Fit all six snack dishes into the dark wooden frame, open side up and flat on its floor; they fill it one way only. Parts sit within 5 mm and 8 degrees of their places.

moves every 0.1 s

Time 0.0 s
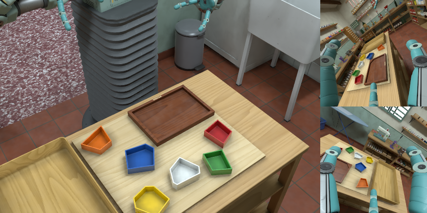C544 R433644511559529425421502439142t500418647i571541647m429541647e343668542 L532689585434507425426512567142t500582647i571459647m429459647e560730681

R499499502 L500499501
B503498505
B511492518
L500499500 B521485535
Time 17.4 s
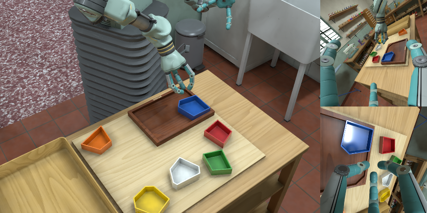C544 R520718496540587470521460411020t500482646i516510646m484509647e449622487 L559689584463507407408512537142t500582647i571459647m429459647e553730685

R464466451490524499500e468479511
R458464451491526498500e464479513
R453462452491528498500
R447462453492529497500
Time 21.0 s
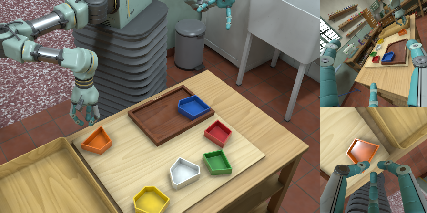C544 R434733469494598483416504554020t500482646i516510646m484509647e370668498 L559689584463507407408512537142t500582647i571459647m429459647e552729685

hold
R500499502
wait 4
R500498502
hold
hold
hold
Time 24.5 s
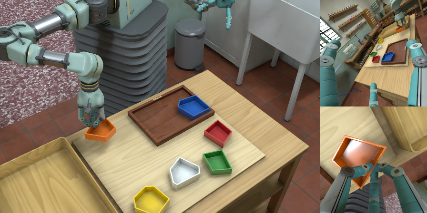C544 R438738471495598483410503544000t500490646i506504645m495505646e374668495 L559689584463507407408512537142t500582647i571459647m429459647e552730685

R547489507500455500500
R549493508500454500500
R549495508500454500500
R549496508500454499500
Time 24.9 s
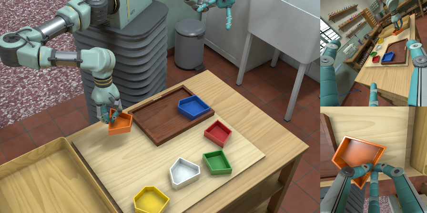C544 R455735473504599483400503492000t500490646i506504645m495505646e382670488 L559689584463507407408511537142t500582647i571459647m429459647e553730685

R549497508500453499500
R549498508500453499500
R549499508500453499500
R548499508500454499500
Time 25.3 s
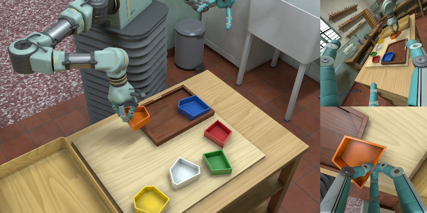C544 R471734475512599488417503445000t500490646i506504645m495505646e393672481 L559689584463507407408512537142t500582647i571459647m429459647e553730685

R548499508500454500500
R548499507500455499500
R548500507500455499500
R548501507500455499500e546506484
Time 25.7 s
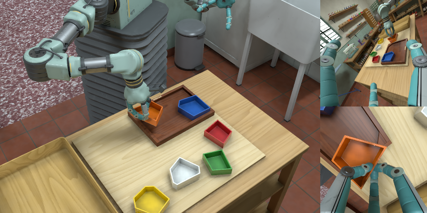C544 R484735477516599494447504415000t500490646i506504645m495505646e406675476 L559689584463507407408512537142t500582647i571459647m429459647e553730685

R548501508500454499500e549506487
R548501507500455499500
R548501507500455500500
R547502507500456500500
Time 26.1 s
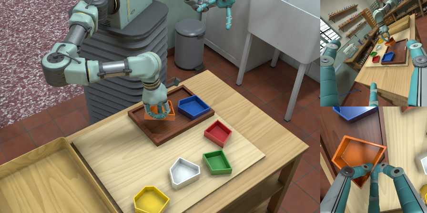C544 R501736480517598504499504400000t500490646i506504645m495505646e420677472 L559689584463507407408512537142t500582647i571459647m429459647e553730685

R546502507500457500500
R542501507500460499500
R536501506500465499500
R528501505500472499500
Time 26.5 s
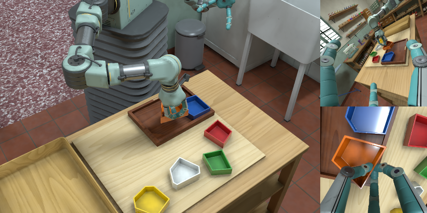C544 R514737482514598511542504409000t500490646i506504645m495505646e436678471 L560689584463507407408511537142t500582647i571459647m429459647e553730685

R520500504500480500500
R512499503500488500500
hold
hold
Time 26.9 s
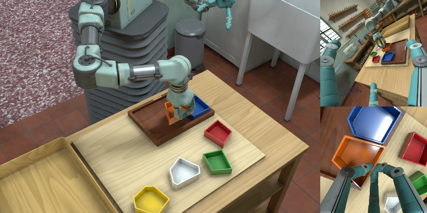C544 R520738483512598513557504418000t500490646i506504645m495505646e442678471 L559689584463507407408512537142t500582647i571459647m429459647e552730685

hold
hold
R499503500501499500500
R499508500
R499513500502499500500
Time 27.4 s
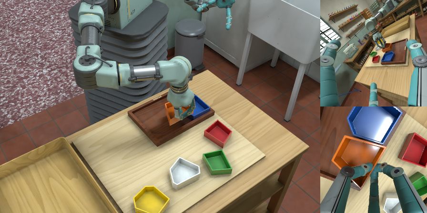C544 R520739482512598514558505419000t500490646i506504645m495505646e442678471 L559689584463507407408512537142t500582647i571459647m429459647e552730685

R499514500
R499515500
R499516501
R499517501
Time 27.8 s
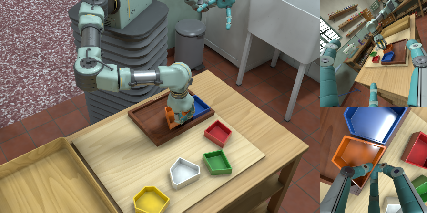C544 R520744482512598515558506419000t500490646i506504645m495505646e442681472 L559689584463507407408512537142t500582647i571459647m429459647e552730685

R499516501
R500513501
R501509501
R502505501
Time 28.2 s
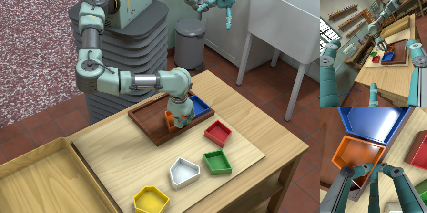C544 R520749482512598515558506419000t500490646i506504645m495505646e443683472 L559689584463507407408512537142t500582647i571459647m429459647e553730685

R503502501
hold
hold
hold
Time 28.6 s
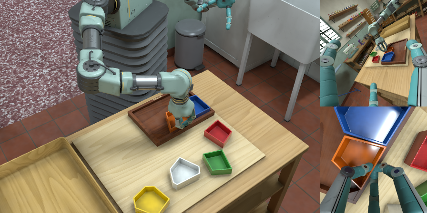C544 R521750482512598515558506419000t500490646i506504645m496505646e444683472 L559689584463507407408512537142t500582647i571459647m429459647e553730685

hold
R500499501t500514492i484490489m516490488
Rt500499500i499500500m501500500
Rt500499500i501501500m499501500
Rt500498500i502501500m498501500
Rt500498499i502501499m498501499
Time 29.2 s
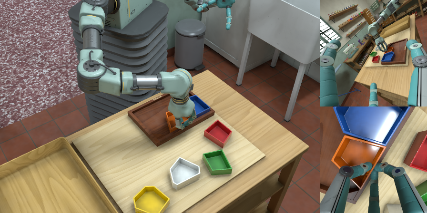C544 R521750482512598515558506419005t500487647i508506646m493506647e444683472 L559689584463507407408512537142t500582647i571459647m429459647e553730685

hold
hold
hold
R499497501t500496501i506503501m493503501
R499495501m492503501
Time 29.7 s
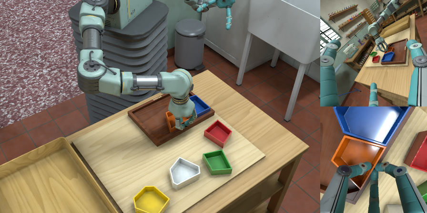C544 R521750482512598515558506419010t500485646i510507645m491507646e444683472 L559689584463507407408512537142t500582647i571459647m429459647e553730685

R499487501i506502502
R499476501i503501501
R504466498499507501500t500499500
R511462494498518502500i501500500
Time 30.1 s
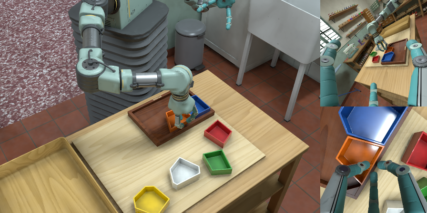C544 R521745482512598515557506418020t500482647i515509647m484510647e444681472 L559689584463507407408512537142t500582647i571459647m429459647e553730685

R520469490498531503500
R527482486498541504500
R531495483498548503500
R533504482498551502500
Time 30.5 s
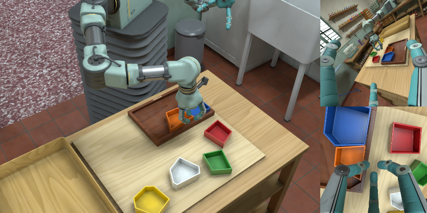C544 R529738478512599509523506403020t500482647i516509647m484510647e450679472 L559689584463507407408512537142t500582647i571459647m429459647e553730685

R534507481497553501500
R534509481497554500500
R532508482497552498500
R530508483498548497500
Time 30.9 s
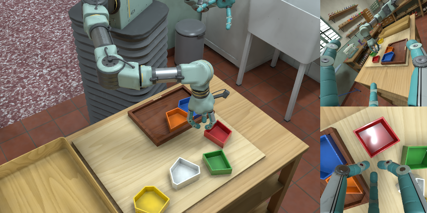C544 R539741472513599498467503406020t500482647i516509647m484510647e461681475 L559689584463507407408512537142t500582647i571459647m429459647e553730685

R525506486498540496500
R519505489498531497500
R512503493499521498500
hold
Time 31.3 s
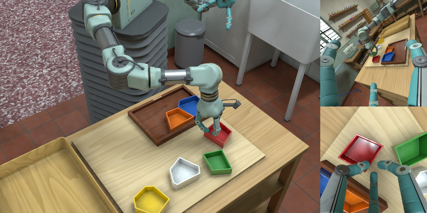C544 R547743467514599492434503425020t500482647i516509647m484510647e467684478 L560689584463507407408512537142t500582647i571459647m429459647e553730685

R502499499
hold
hold
hold
R499507501499500499500
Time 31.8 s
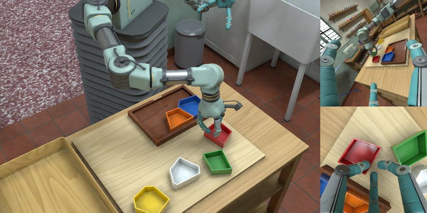C544 R547743467515599491431504428020t500482647i516509647m484510647e468684478 L559689584463507407408512537142t500582647i571459647m429459647e552730685

R498515501
R498521501
R498520501t500503500i498499500m502498500
R499517501t500505498i494496497m506496497
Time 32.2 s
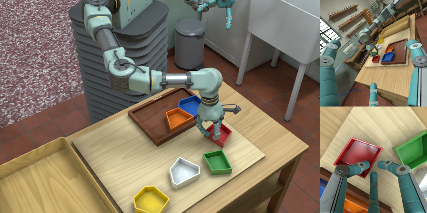C544 R547748467515598490431503428020t500482647i515509647m485509647e468687478 L559689584463507407408512537142t500582647i571459647m429459647e552730685

R499513501t500503500i497499500m503498500
R499508501t500504500i497498500m503498500
Rt500503501i498499501m502499501
Rt500504500i497498500m503498500
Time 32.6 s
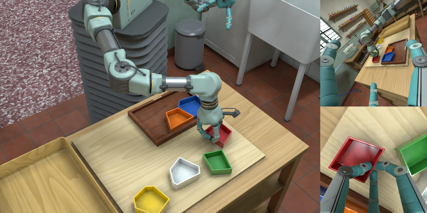C544 R547752467515598490431504428011t500487646i512507646m488507646e468689478 L559689584463507407408512537142t500582647i571459647m429459647e553730685

Rt500501500i496498500m504498500
Rt500499500i501500500m504497500
Ri501500500m504497500
R499499501m505497500
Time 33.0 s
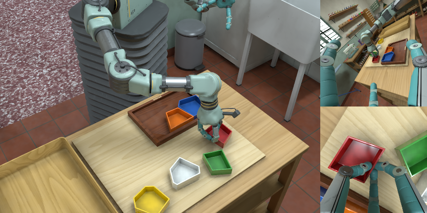C544 R547752467515598490431504428007t500487647i510506646m492505647e468689478 L559689584463507407408512537142t500582647i571459647m429459647e552730685

Rt500506497i494496497m506496496
Rt500517491i481489488m518489486
Rt500525485i472484477m527483475
Rt500526483i471483474m528482472
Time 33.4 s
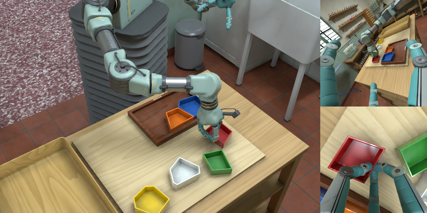C544 R547752467515598490431503428000t500489646i507504645m496504645e468689478 L560689584463507407408511537142t500582647i571459647m429459647e552730685

R499496501i472484475m528482473
R499487501
R499474502500501499500
R497460506500504499500
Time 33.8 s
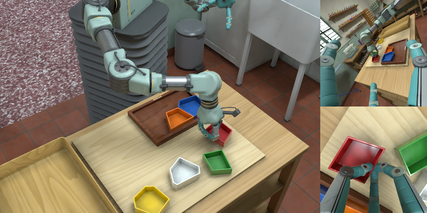C544 R547750467515598490431503428000t500490646i506504644m496504645e467688478 L559689584463507407408511537142t500582647i571459647m429459647e552730685

R493451514500509499500
R486456528500520500500
R480466543500531500500
R475480555501540500500
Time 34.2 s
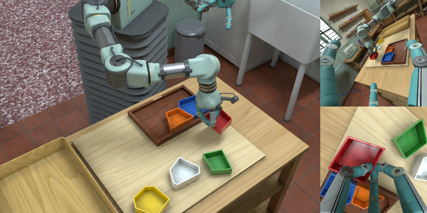C544 R545738472515598488423504437000t500490646i506504644m496504645e465681476 L559689584463507407408512537142t500582647i571459647m429459647e552730685

R472489561501544500500
R471494562501546500500
R471497563500547500500
R471499562500547499500
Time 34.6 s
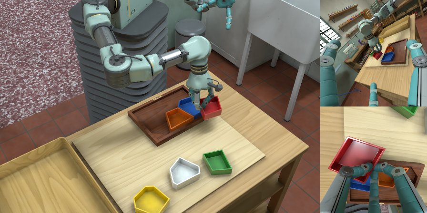C544 R535735492507598483401504484000t500490646i506504644m496504645e465681477 L559689584463507407408512537142t500582647i571459647m429459647e552730685

R472501562500547499500e519501507
R472502562501546499500e521499508
R472503561501546500500e524494509
R472503560501545500500e526499511
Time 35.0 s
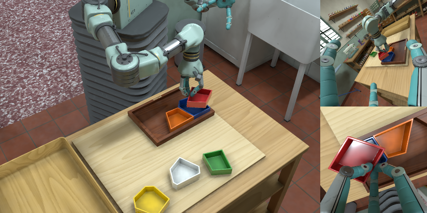C544 R526735511499598482406505532000t500490646i506504644m496504645e471681479 L559689584463507407408512537142t500582647i571459647m429459647e552730685

R472503558500544500500e527504513
R474504552500540500500e525507513
R477504545500535500500e522507512
R482503535500528500500e517504509
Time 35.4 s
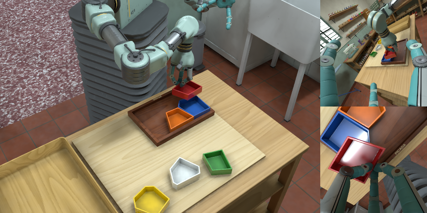C544 R518737528492598484428505570000t500490646i506504644m496504645e479683483 L560689584463507407408512537142t500582647i571459647m429459647e552730685

R487502526501521500500
R492500516
hold
R497499503500502500500
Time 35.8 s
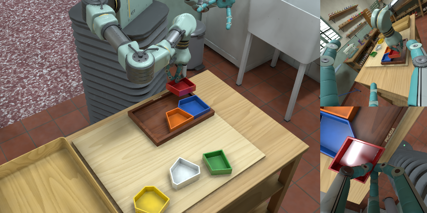C544 R515738534489598486442504581000t500490646i506504644m496504645e482684485 L560689584463507407408511537142t500582647i571459647m429459647e553730685

hold
hold
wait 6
R498503500
R498507500500501499500
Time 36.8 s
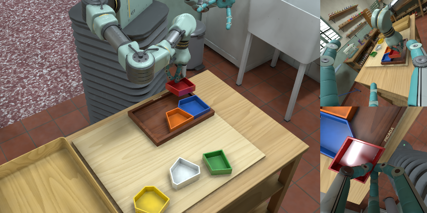C544 R515738534489598487442504582000t500490646i506504644m496504645e482684485 L560689584463507407408512537142t500582647i571459647m429459647e553730685

R498510500
R499510500
R499510500
R499510500
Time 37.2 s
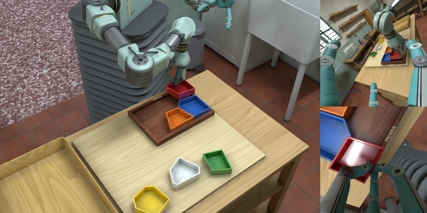C544 R514742534489599487443505582000t500490646i506504644m496504645e481687485 L560689584463507407408512537142t500582647i571459647m429459647e553730685

R500510499
R500510498
R500509498
R500508499
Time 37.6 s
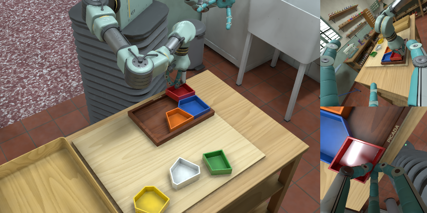C544 R515746534489598487443505582000t500490646i506504644m496504645e480689485 L560689584463507407408512537142t500582647i571459647m429459647e553730685

R500509500
R499510500
R499509501
R499507501
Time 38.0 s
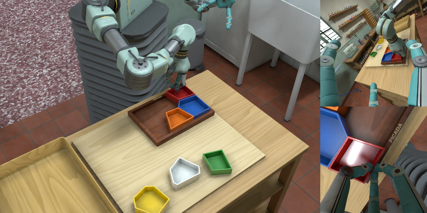C544 R515749534489599487443505582000t500490646i506504644m496504645e480691485 L560689584463507407408512537142t500582647i571459647m429459647e553730685

R499504501
R499502501
hold
R499499501
R499499501
hold
